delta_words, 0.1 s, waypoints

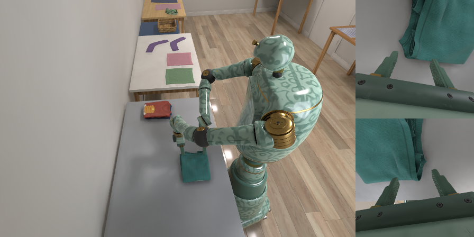R 125 1060 810, 0 98 -18, -6 18 98, 70. L -6 1061 804, 13 98 -18, 5 -18 -98, 69. Base. Camera 1135, -2 70 71, 100 4 0

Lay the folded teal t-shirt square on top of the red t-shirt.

R away 1 tipaway 1 ccw 1 L down 1 tipaway 0 B500500500
